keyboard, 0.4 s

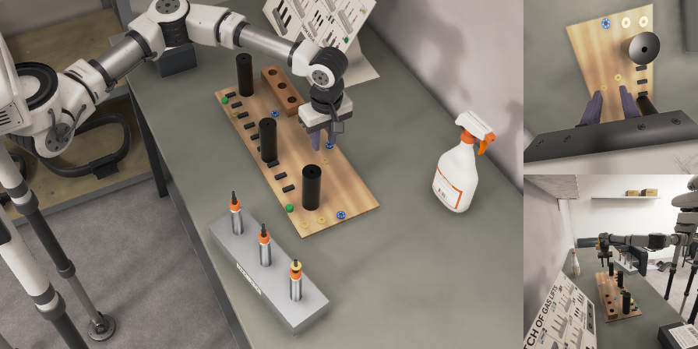R 96 1069 951, 0 100 0, -90 0 -43, 32. Base. Camera 1209, -3 78 63, 100 4 0

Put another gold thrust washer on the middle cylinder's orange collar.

> d9 f78 w43
